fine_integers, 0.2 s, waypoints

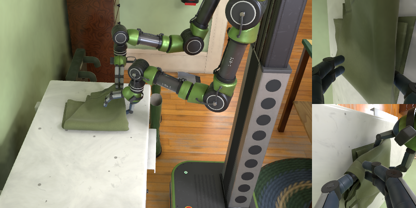R 529 -46 940, -2 67 -74, -2 74 67, 0, tips 0 -9 146, 12 5 147, -12 5 148. L 544 79 900, 71 2 -71, -71 -1 -71, 75, tips 0 46 145, 12 -45 147, -12 -45 147. Base. Camera 393 1362 1929, -2 -79 -61, -100 0 4
52926,-4584,93985,414,-29242,-11280,0,0,-908,14627,1152,515,14692,-1152,495,14763,54405,7879,90028,-17743,17356,-7157,7463,0,4642,14533,1151,-4539,14652,-1152,-4523,14680,0,0,0

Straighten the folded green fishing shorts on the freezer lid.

52953,-5192,94019,402,-29250,-11268,0,0,978,13689,1151,-701,14085,-1151,-1016,14004,54403,7887,89847,-17732,17343,-7171,7958,0,5074,14546,1151,-4583,14647,-1152,-4561,14681,-4,-18,0
